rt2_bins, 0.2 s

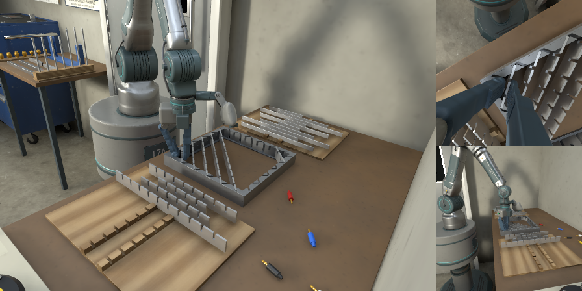R 405 -104 855, 0 1 -100, 65 76 1, 10. Base. Camera 954 -576 1273, -59 66 -47, 72 69 6

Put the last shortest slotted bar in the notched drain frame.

0 128 128 128 128 128 128 224 128 128 128
